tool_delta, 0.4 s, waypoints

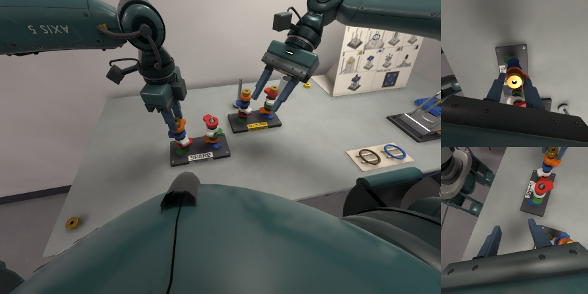R 116 233 322, -44 82 -38, -66 0 75, 54. L -123 279 298, 1 100 1, 13 -1 99, 37. Base. Head -11 53. Camera 427, 0 80 60, 100 0 0

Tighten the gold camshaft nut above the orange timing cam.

R500500500500500500500 L500500500500500464463 B500500500 E500499
